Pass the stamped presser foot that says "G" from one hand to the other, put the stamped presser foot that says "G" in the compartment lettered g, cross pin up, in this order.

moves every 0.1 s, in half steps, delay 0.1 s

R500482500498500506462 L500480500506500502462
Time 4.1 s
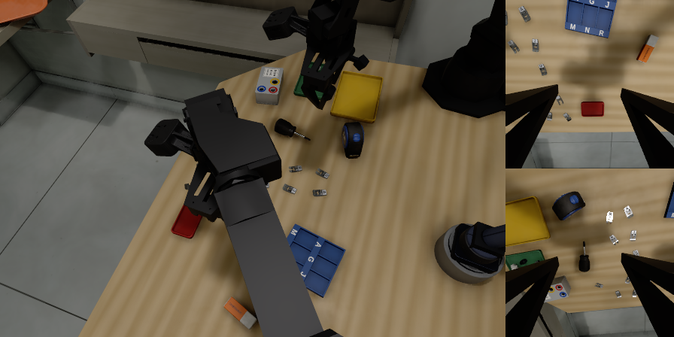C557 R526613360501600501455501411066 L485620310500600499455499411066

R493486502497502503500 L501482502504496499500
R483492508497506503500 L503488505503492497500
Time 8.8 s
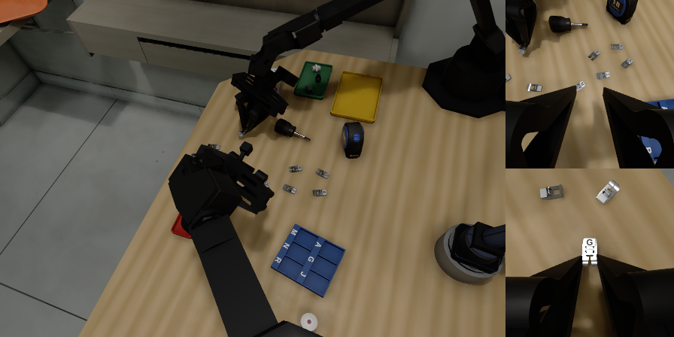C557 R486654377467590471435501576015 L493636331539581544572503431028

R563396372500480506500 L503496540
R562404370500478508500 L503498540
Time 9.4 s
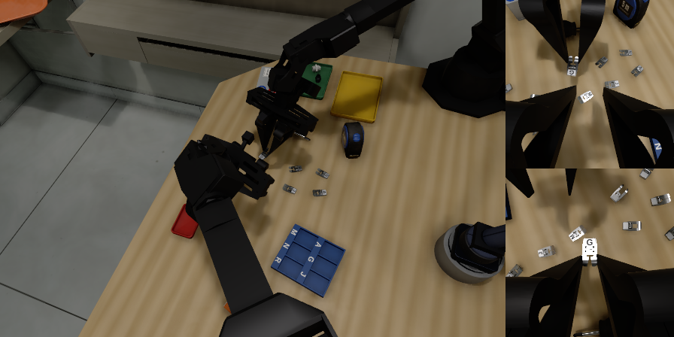C557 R499644352473590467425501566015 L494638338539581543571503430028

R499418468
hold
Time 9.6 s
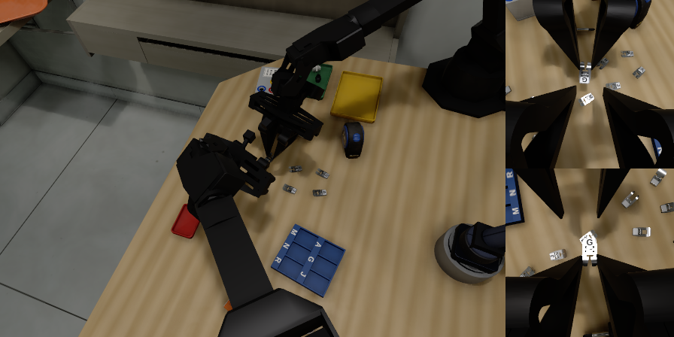C557 R500642348474591467423501564015 L494639339539581543571503430028

L501484511
hold
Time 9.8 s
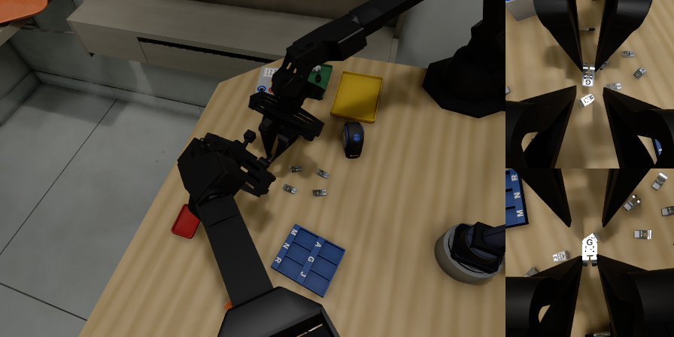C557 R500642347474591467423501564015 L495640340539581543571503430028

R491436493 L501484511
R493450496495500509500 L504488516
R495462496498500508500 L509492521506500500500
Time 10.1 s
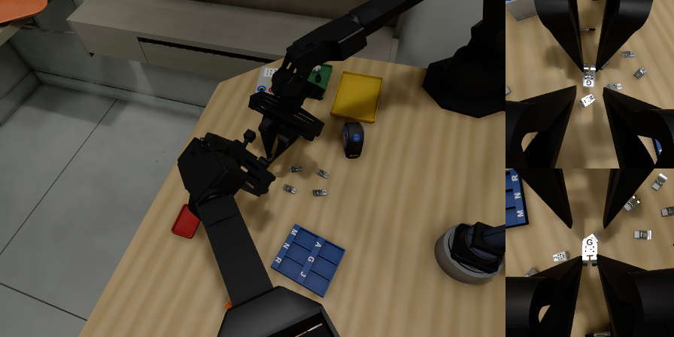C557 R500642347474591467423501564015 L495640340539581543571503430028

R494466498 L513498527
L515502529509500498500
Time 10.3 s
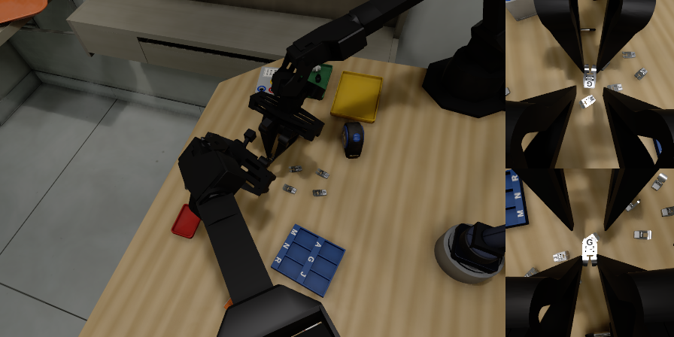C557 R500642347474591467423501564015 L495640340539581543571502430028

L513502527
L510498524508502500500
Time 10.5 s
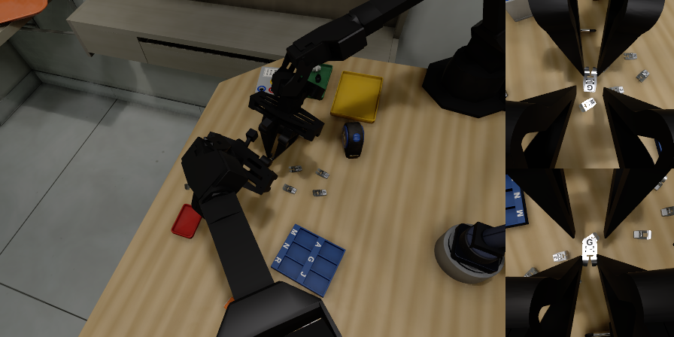C557 R500642347474591467423501564015 L496642342540581543571503430028

hold
hold
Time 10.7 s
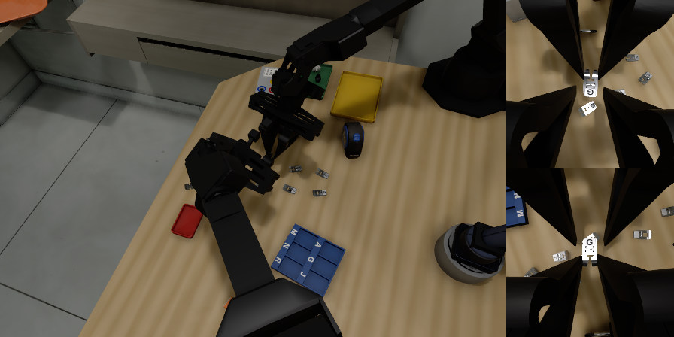C557 R500642347474591467423501564015 L497643343540580544571503430028

hold
hold
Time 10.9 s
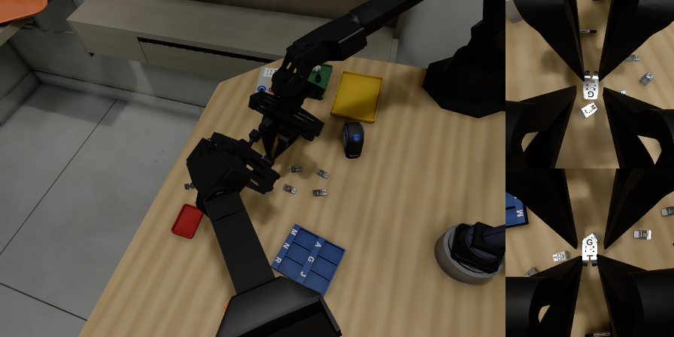C557 R500642347474591467423501564015 L497644344540580544571503430028

L500472506507500498500
L501464504507498496500
L499464502
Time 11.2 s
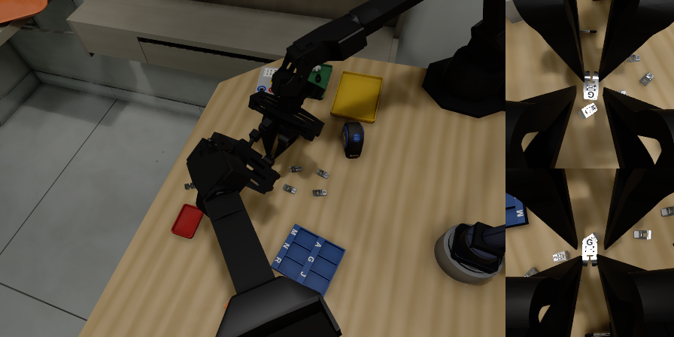C557 R500642347474591467423501564015 L497644344540580544571503430028

hold
L496466501504500499500
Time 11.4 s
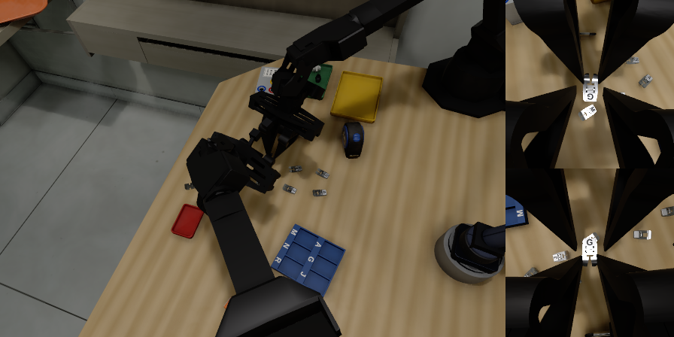C557 R500642347474591467423501564015 L497643344541579545571502430028

L498466501
hold
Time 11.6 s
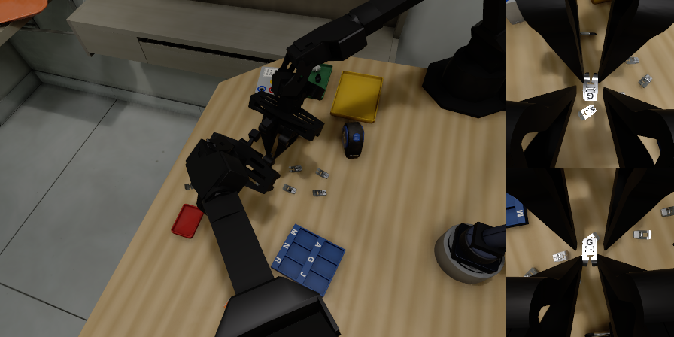C557 R500642347474591467423501564015 L497643344542579544571502430028

L496466505506500502472
L496466507
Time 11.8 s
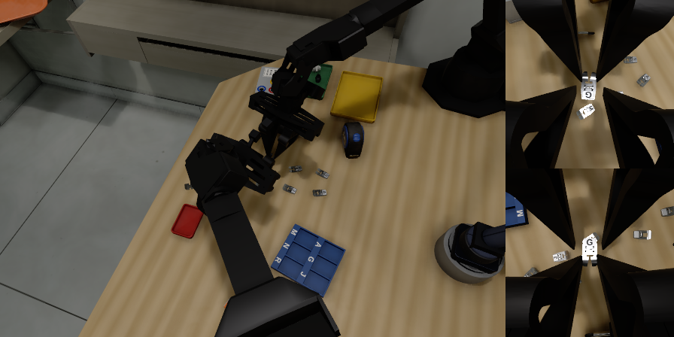C557 R500642347474591467423501564015 L497643343542579544571501430028

L498466508508500502500
hold
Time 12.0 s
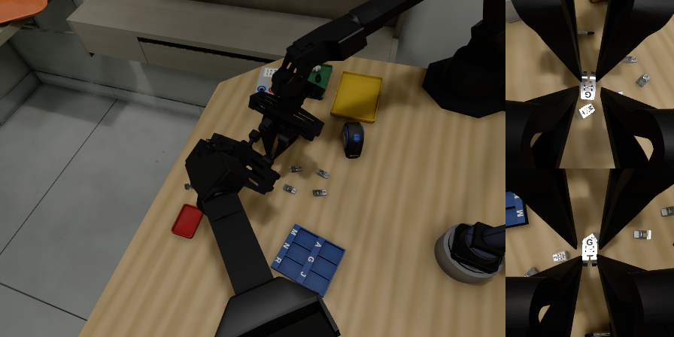C557 R500642347474591467423501564015 L497643343542579543571501429018

R494466498 L500468508
hold
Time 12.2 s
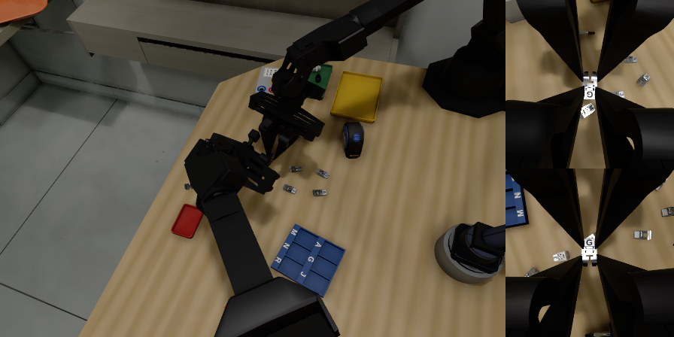C557 R500642347474591467423501564015 L497643343542579544571501430011

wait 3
R494466498496500507519
hold
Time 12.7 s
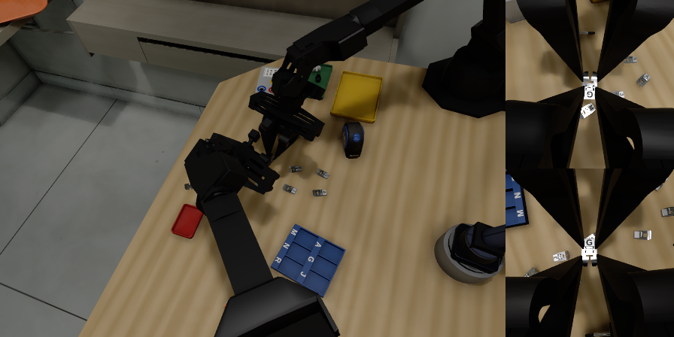C557 R500642347474591467423501564015 L497643343542579544571501430011

hold
hold
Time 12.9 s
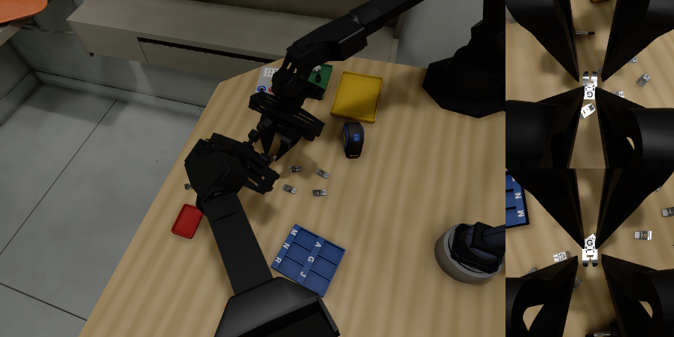C557 R500642347474591467423501563029 L497643343542579544571501429011

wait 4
R498460506
R504450514497500510500
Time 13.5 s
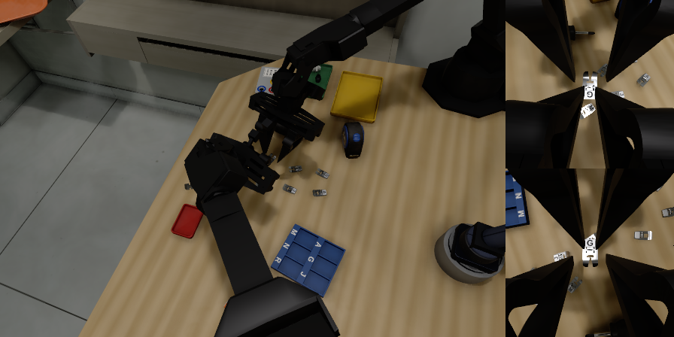C557 R500642347474591467423501563034 L497643343542579544571501429011

R521438529 L503464503
R539422546 L511456491510504503500
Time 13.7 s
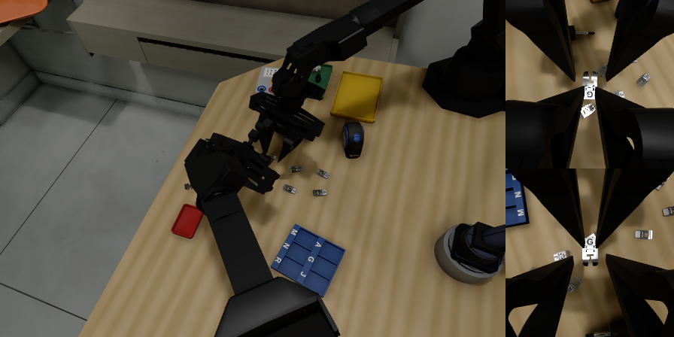C557 R501642347474591467423501563034 L497643343542579544571501429011

R558408558 L522454467510510503500
R573406564 L537448436510522503500
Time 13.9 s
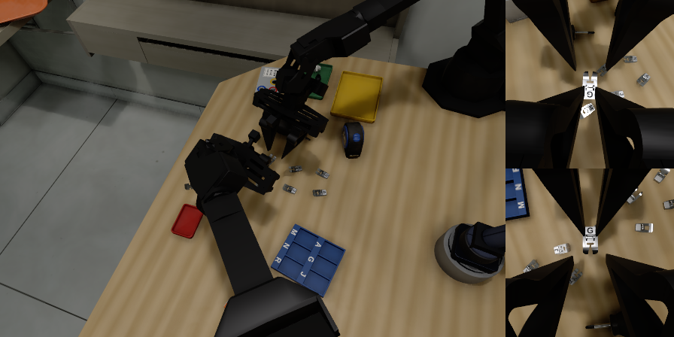C557 R503641350475591467422501563034 L497644343543580543571501429011

R576408561495502509500 L551444406510538503500
R571412551 L563452381509558505500
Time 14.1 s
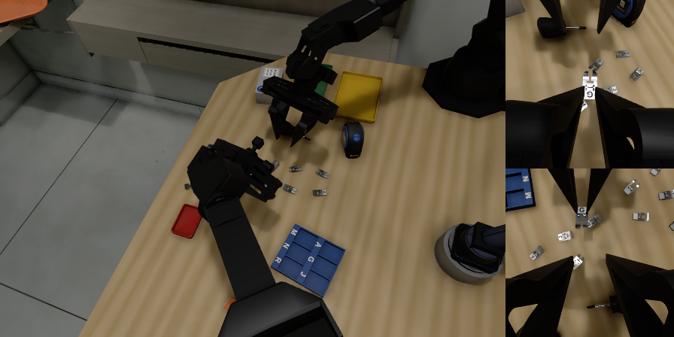C557 R509637355474591467422501563034 L500645338544580541567501426011

R558422539 L567462365507578504500
R542434528 L568472363505592504500
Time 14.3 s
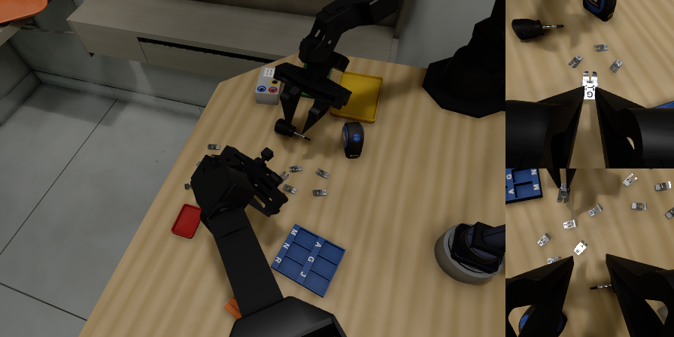C557 R514633359474591467423501563034 L504644330549580535557501418011

R528446518 L565486371503602503500
R516454511 L561500386501608502500
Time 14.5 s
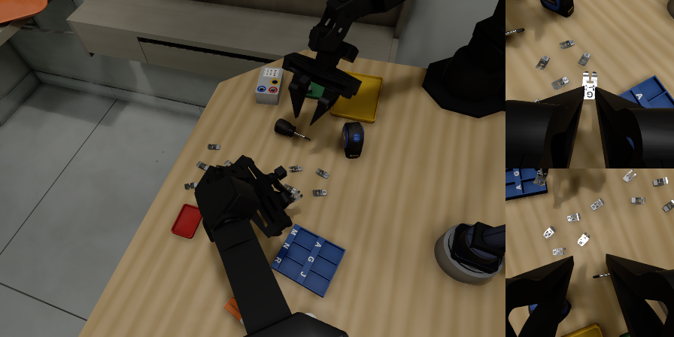C557 R518630362474591467423501564034 L509644319556580523535502406011

L554508403501608502500
L544510417499602502500
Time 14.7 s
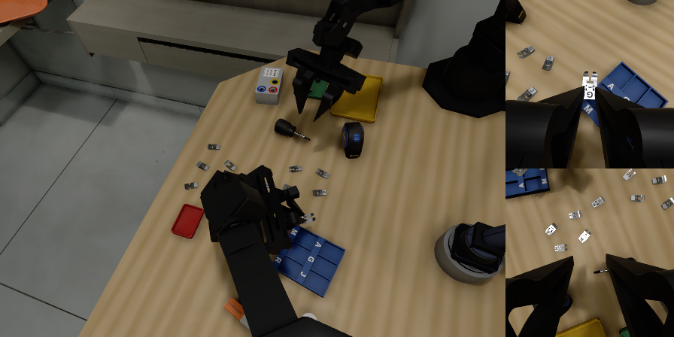C557 R520629363474591467423501564034 L514646309559580506507502400011

L534518433499592504500
L522522450499578504500
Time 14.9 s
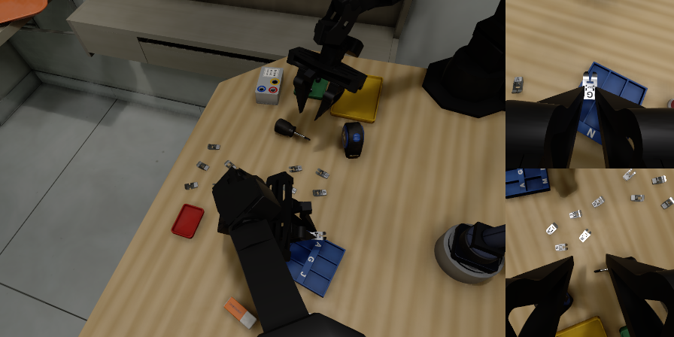C557 R520629363474591467423501564034 L518647302558581489478502402011

L514524466501558502500
L508528477499536502500
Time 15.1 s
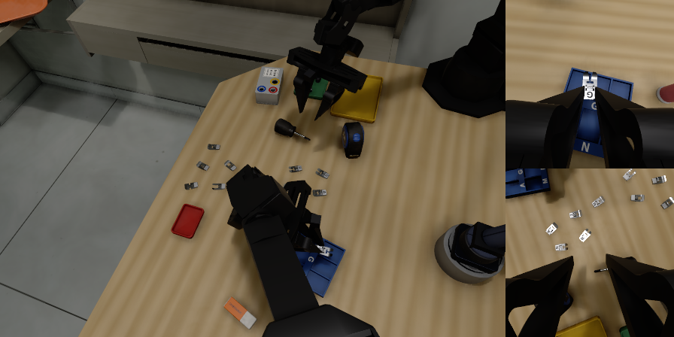C557 R520629363474591467423501564034 L520649297553581475457501410011

L506522487
L504514493
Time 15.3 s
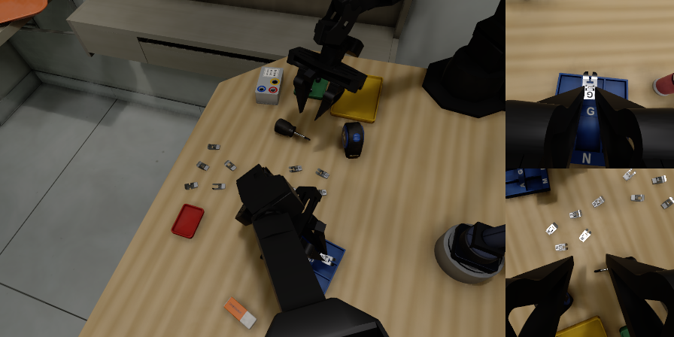C557 R520629363474591467423501564034 L521651295549581469446501416011

hold
hold
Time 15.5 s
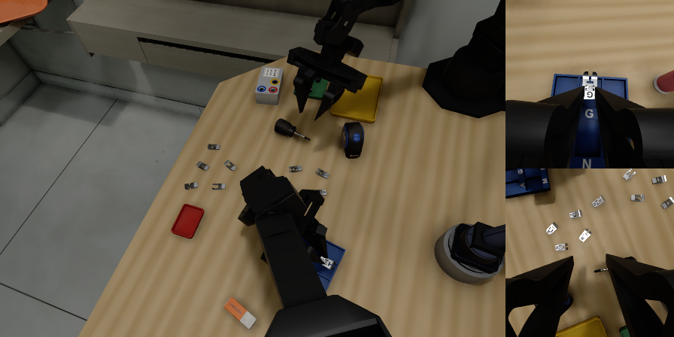C557 R520629363474591467423501564034 L521653294548581467443500418011

hold
L500500506504502501500
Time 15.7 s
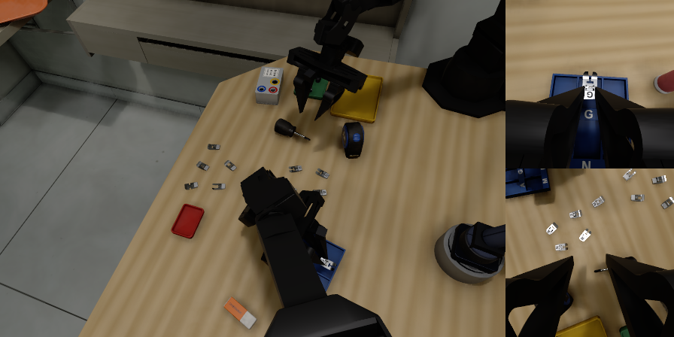C557 R520629363474591467423501564034 L521654294548581467443500418011

L497504512
L494512513
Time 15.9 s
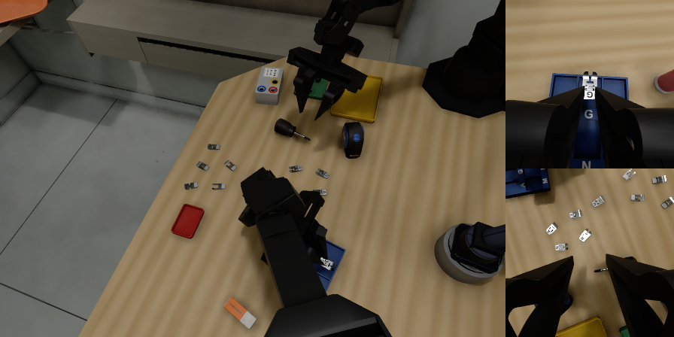C557 R520629363474591467423501564034 L521654294548581467443500418011

L492518512504502501500
L492520512504504501500
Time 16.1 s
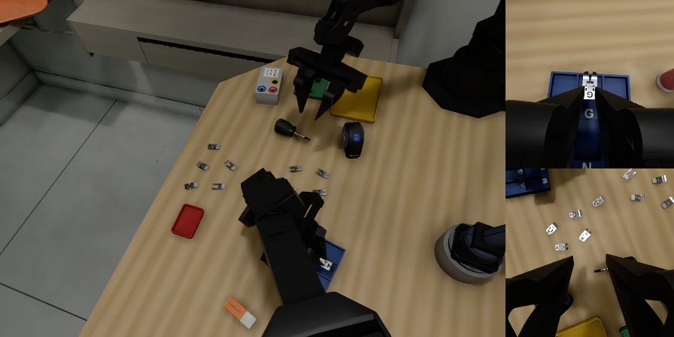C557 R520629363474591467423501564034 L521655294548581466443500418011

L495520511
L495514511
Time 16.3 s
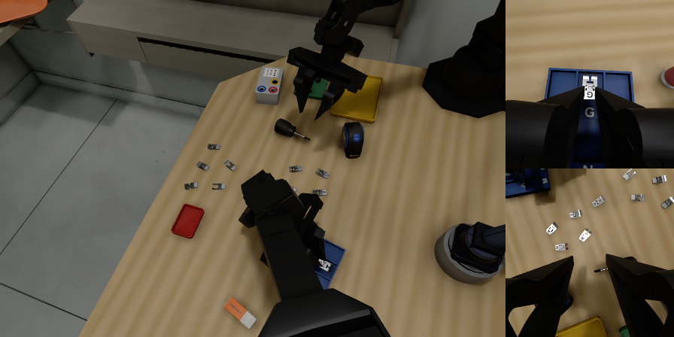C557 R520629363474591467423501564034 L520658294547581466442499419011

L497508510504502501500
L499502510
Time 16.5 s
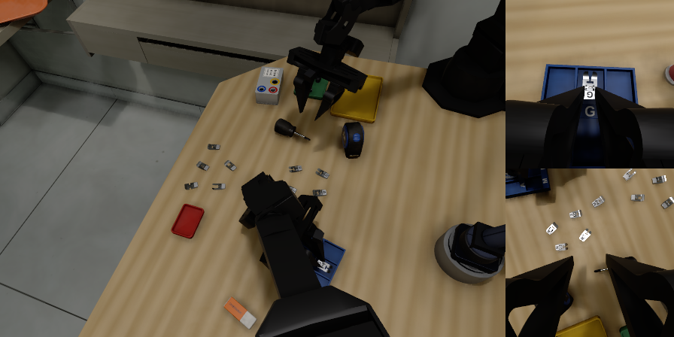C557 R520629363474591467423501564034 L520659294547581465441499419011

hold
hold
L499492510504500501510
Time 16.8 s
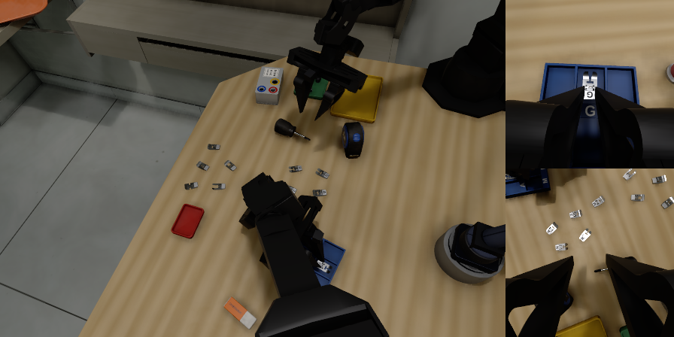C557 R520629363474591467423501564034 L520660294547581465441499419011

L499488510504500501505
L499480512506500502500
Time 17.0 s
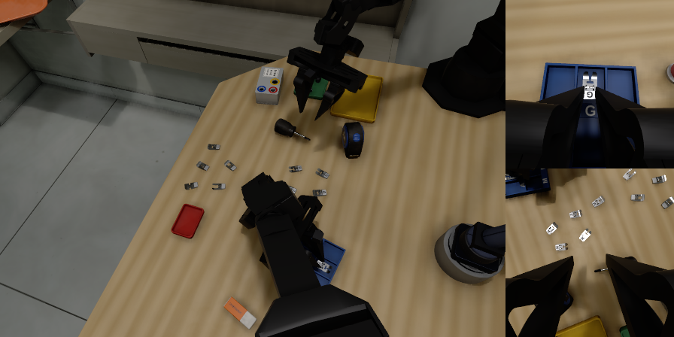C557 R520629363474591467423501564034 L520660294547581465441499419015

L499472512
L497456512508500502500
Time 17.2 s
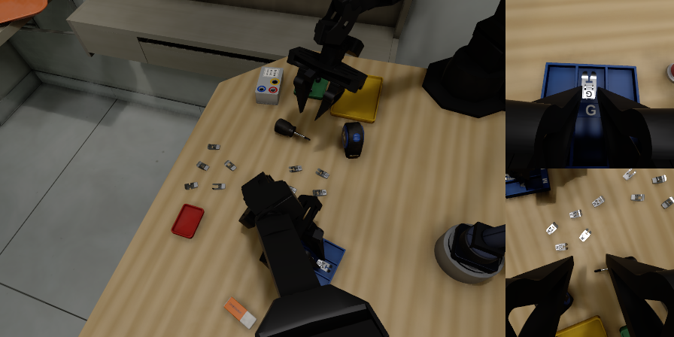C557 R520629363474591467423501564034 L520659295547581465441499419016

L495436511510500503500
L488408507
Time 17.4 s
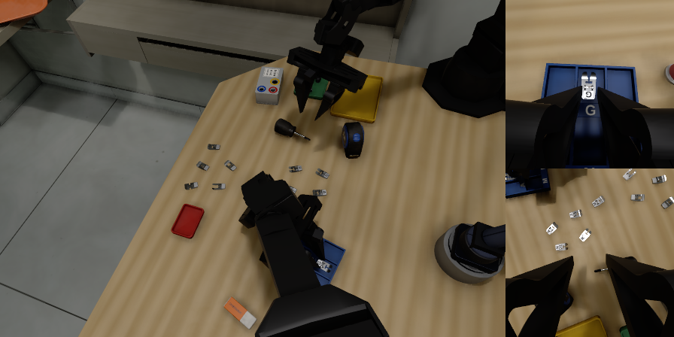C557 R520629363474591467423501564034 L520659294547581465441499419016

L476378504
L464362494
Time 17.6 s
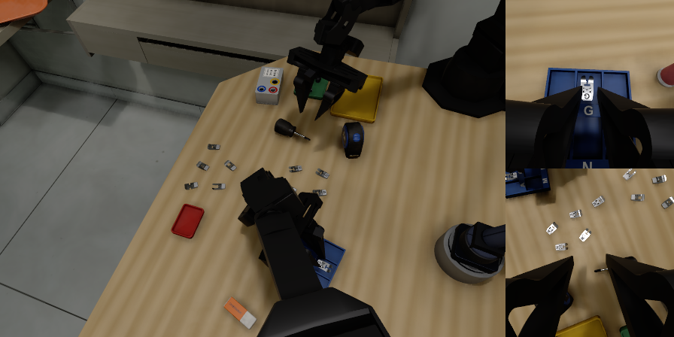C557 R520629363474591467423501564034 L520655294547581465441499419016

L452358486512500503500
L447368481
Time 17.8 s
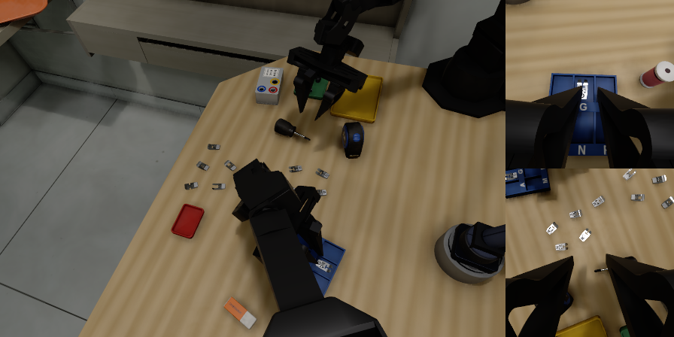C557 R520629363474591467423501564034 L517647293547581465441499419016

L450384480512500503500
L459408482
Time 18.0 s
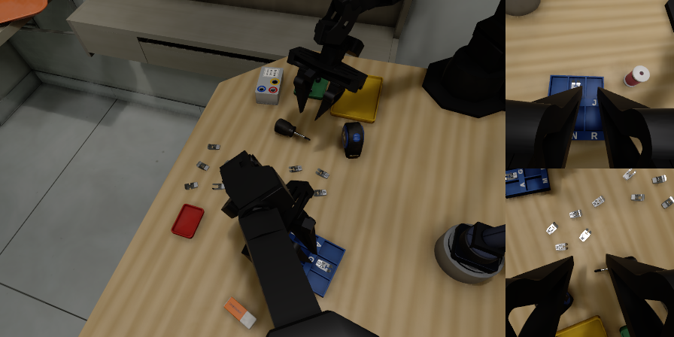C557 R520629363474591467423501564034 L513639291547581465441499419016

L468428487
L479444494
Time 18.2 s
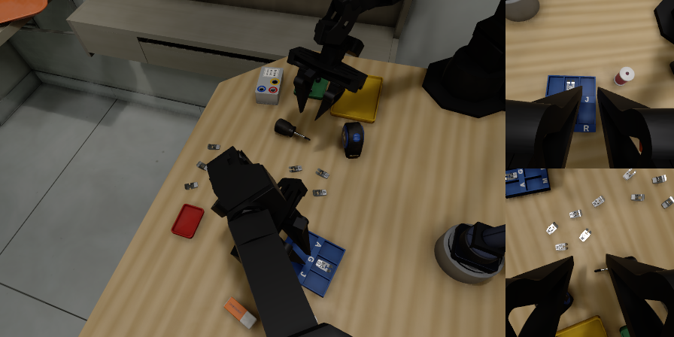C557 R520629363474591467423501564034 L511634289547581465441500419016

hold
hold
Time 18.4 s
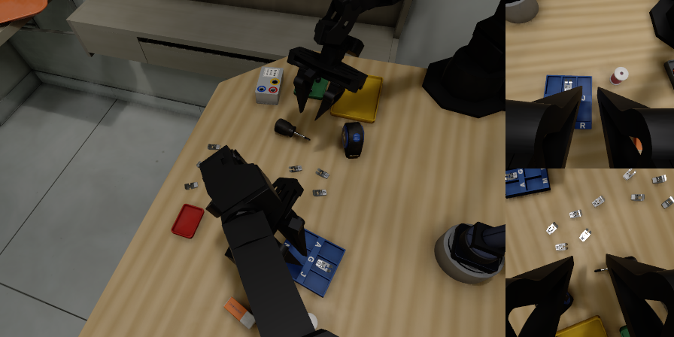C557 R520629363474591467423501564034 L509632289547581465441500419016

hold
hold
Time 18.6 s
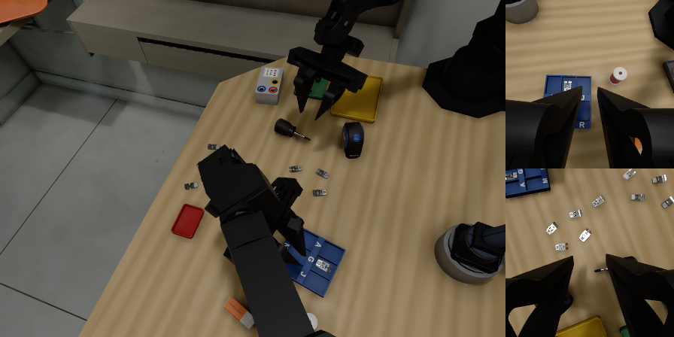C557 R520629363474591467423501564034 L509632289547581465441500419016

hold
hold
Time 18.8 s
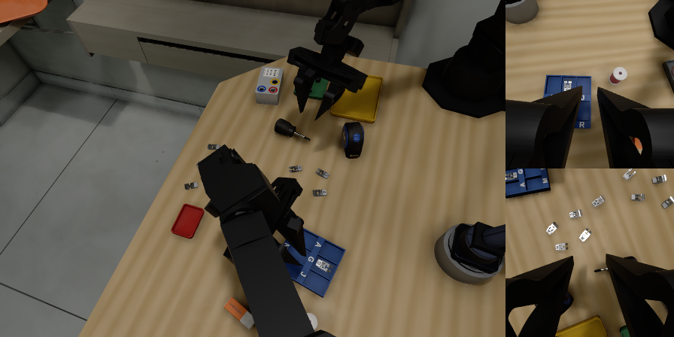C557 R520629363474591467423501564034 L509632289547581465441500419016

hold
hold
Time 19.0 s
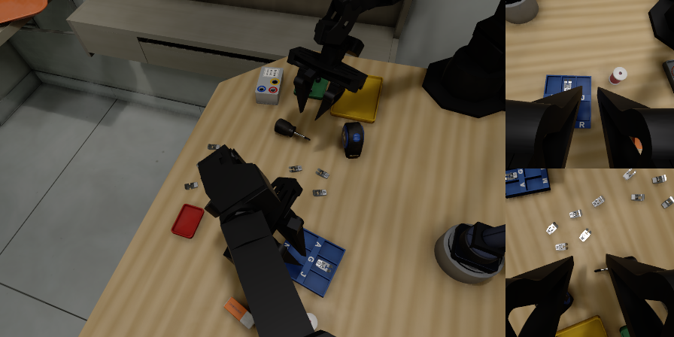C557 R520629363474591467423501564034 L509632289547581465441500419016

hold
hold
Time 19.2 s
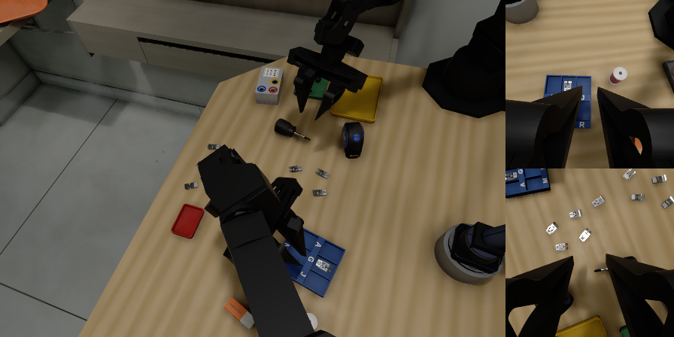C557 R520629363474591467423501564034 L509632289547581465441500419016

hold
hold
hold
hold
hold
hold
hold
hold
hold
hold
hold
hold
hold
hold
hold
hold
hold
hold
hold
hold
hold
hold
hold
hold
hold
hold
hold
L497470503
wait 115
done
